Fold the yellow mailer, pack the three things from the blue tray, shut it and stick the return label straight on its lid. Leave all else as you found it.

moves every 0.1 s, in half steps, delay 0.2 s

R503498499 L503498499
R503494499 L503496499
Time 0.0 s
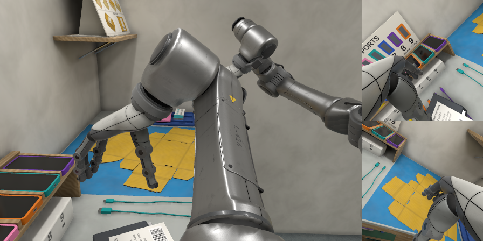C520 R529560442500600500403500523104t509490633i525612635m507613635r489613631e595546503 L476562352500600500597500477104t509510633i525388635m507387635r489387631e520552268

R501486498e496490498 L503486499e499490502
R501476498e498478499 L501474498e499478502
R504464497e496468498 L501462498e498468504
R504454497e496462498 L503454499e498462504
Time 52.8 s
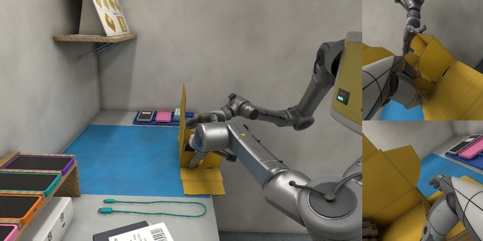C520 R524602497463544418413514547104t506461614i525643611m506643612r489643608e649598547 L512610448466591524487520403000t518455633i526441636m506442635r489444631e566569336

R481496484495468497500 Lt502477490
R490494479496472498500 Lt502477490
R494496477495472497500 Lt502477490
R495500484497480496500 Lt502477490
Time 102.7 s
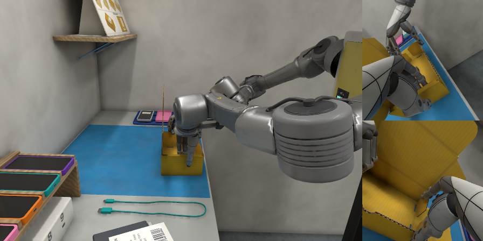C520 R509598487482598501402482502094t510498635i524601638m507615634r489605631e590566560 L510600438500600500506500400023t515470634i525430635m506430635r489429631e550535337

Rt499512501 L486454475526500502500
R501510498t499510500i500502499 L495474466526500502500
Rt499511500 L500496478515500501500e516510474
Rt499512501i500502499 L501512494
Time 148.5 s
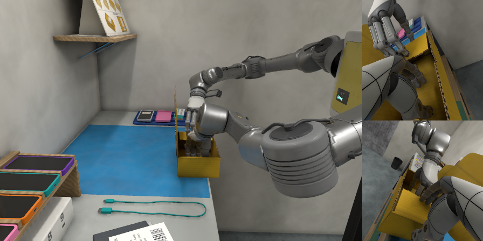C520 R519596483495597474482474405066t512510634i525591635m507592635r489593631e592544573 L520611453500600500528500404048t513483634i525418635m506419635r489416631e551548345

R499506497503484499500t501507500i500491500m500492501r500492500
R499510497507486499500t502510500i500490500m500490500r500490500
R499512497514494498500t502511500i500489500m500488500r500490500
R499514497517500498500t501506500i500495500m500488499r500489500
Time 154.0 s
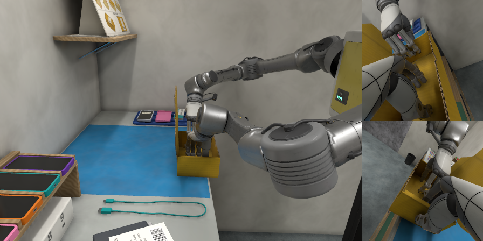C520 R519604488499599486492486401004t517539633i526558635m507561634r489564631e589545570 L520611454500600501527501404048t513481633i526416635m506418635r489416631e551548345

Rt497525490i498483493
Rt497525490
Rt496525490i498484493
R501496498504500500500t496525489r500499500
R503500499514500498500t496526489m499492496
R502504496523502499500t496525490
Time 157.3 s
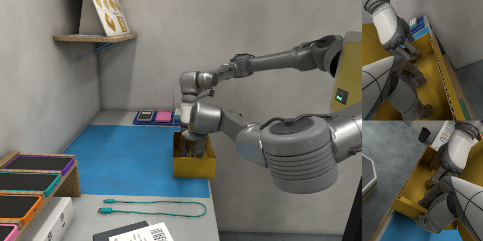C520 R514604485501598520492520402004t516537634i525556635m506559634r489561630e575540561 L515609451500600500528500404048t513481633i525417635m506417635r489416631e550545344

R481504485t503529488 L481500488
R467500481t503529488 L467500481
R461500480t503529488 L461500480
R465500482t503529488 L465500482500502500500
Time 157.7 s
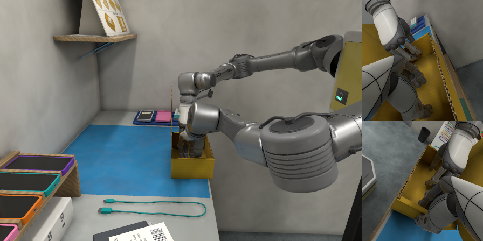C520 R512605484501598520492520402004t516537634i525556635m506559633r489561630e573541559 L513609450500600500528500404048t513481633i525417635m506417635r489416631e550544344

R474500484502502501500t503529488 L473498483
R480500487t503529488 L478496486
R488502492t503529488 L487498491
R496502495t503529488
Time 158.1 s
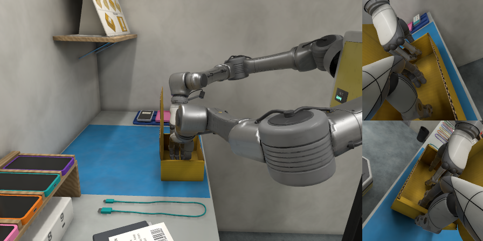C520 R504605480501598520491520402004t516537634i525556635m506559633r489561630e567542553 L505609446500600500527500404048t513481633i525417635m506417635r489416631e549541344

R501502498t503529488
Rt503529488
Rt503529488
Rt503529488
Rt503529488
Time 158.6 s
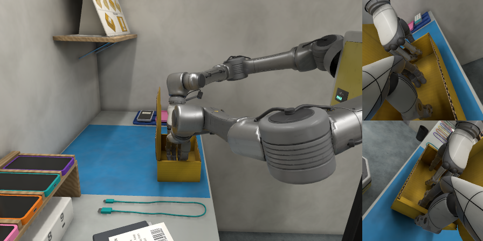C520 R502605479501598520491520402004t516537634i525556635m506559633r489561630e566542551 L503609445500600500527500404048t513481633i525417635m506417635r489416631e549541344

Rt503529488
Rt503529488
Rt503529488
Rt503529488 L502498496
Rt503529488
Rt503529488
Rt503529488
R501498498t503529488
Rt503529488
Rt503529488
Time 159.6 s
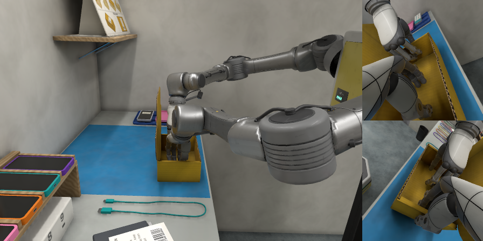C520 R502605479501598520491520402004t516537634i525556635m506559633r489561630e566542551 L503609445500600500527500404048t513481633i525417635m506417635r489416631e549541344

Rt503529488 L503498499
Rt503529488
Rt501517495i498492497m500497499r500499500 Lt499504500i500497500m500496500r500497500
Rt500502500i500499500m500499500r500499500 Lt499507500i500493500m500493500r500493500
Rt500499500i500501500m500501500r500501500 Lt498510500i500491500m500490500r500490500
Lt498511500i500490500m500490500r500489500
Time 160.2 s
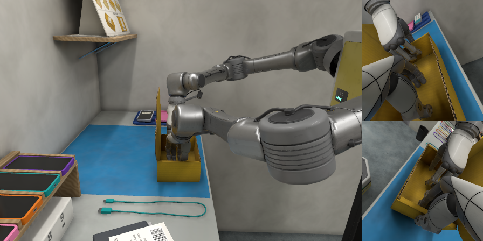C520 R502605479501598520491520402005t516536634i525556635m506559633r489561630e566542551 L503609445500600500527500404049t513482634i525416635m506416635r489416631e549541344

Rt500500499i500501500m500501500r500502500 Lt498511500i500489500m500489500r500490500
Ri500501500m500502500r500502500 Lt498511500i500489500m500490500r500490500
R503498499t500497499i500505500m500505500r500505500 Li500492500m500492500r500492500
Rt499493500i501516501m500510501r500509500
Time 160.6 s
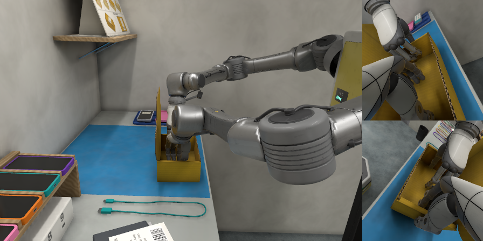C520 R502605479501598520491520402009t516534634i525558635m506560634r489562630e566542551 L503609445500600500527500404075t511495634i525403635m506403635r488402631e549541344

Rt499491500i500517499m500512501r500511501 Lt500502500
Rt498491500i500514500m500513501r500511501
Rt499491500i500510500m500512501r500512501
Rt498490500i500509501m500512501r500512500
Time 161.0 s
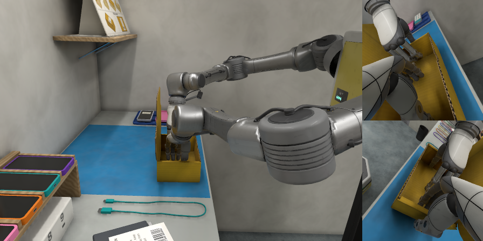C520 R502605479501598520491520402027t515528634i525571635m506570634r489571631e566542551 L503609445500600500527500404090t510502634i525395635m507395635r488395631e549541344

Rt498490500i500510500m500511500r500512500
Rt498489500i500511500m500513500r500511500
Rt498489500i500511500m500516500r500511500
Rt498489500i500511500m500519499r500510500
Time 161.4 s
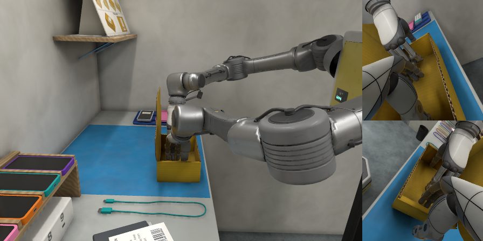C520 R502605479501598520491520403052t513516634i525584635m506583635r489587631e566542551 L503609444500600500527500404090t510502634i525395635m506396635r488395631e549541344

Ri500508500m500521498r500508500
Rm500518498r500504500 Lm502497500
Rm500515498r500501500 Lm502496500
Lm503495499
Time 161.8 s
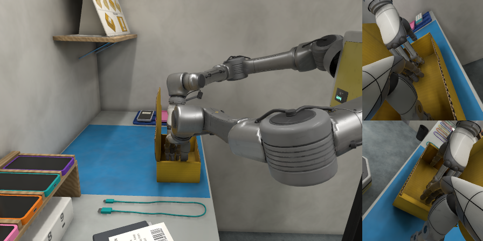C520 R502605480501598520491520403079t511503634i525598635m507598636r489600632e566542552 L503609444500600501528501404090t510502634i525395635m505398636r488395631e549541343

Rm499508497 L507476504
L508426502m503495499
Rm498503498 L513394493m504494499
Rm497501500 L518400473
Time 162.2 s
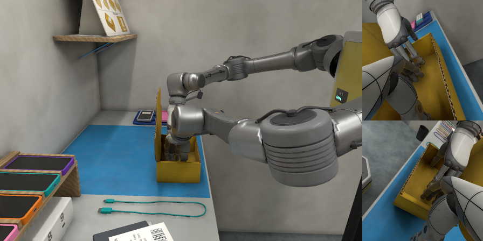C520 R502605480501598520491520402086t511501634i525600635m508607635r489601632e567542552 L503608444500600501529501404090t510502634i525395635m505398636r488395631e549540342

R502492496m499497501 L521422443m502497499
R504478497m500492502 L524446406501500498500m499502500e532456422
R506450501500502500500m501492502 L527462392512486490500m498503500e550470404
R514410507499504502500m501494501 L527468404527460478500e567498397
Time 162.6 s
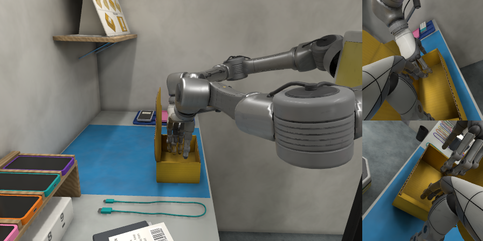C520 R502605479501598520491520402087t511501634i525600635m506609634r489601632e566542551 L505588438499600500527500404093t510502634i525395635m509392635r488395631e550528334

R522400536499514502500m500497500 L530474421542440468500
R526430585496530503500 L531478432548432464500
R523464625495542502500 L532482442548430464500
R519482636494550503500 L534486457546430463500
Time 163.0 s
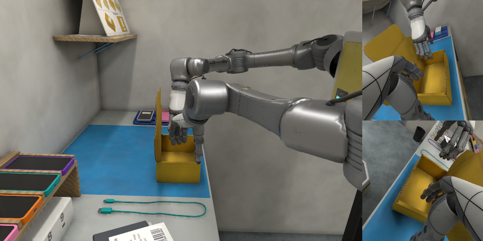C520 R504589482500598520486519403083t511502634i525600635m507601635r489601632e569534557 L511581418510597520552512416091t510502634i525395635m507395635r488395631e565527312

R510488633495554504500 L529490470538444470500
R495492623495554504500 L516496486522472484500
R477494619495556506500e557472534
R462496617495558506500e543482522
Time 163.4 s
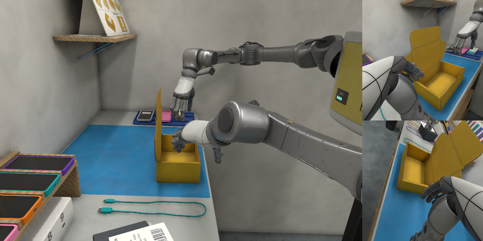C520 R508583509503599515452514413082t511502634i525600635m506600635r489601632e589527574 L517577410514582556588516455091t510502634i525395635m507395635r488395631e584539297

R449494616495556506500e520492510 L502500501
R436494615495556506500e498506499
R422494615496558507500e480516490
R408494612496558507500
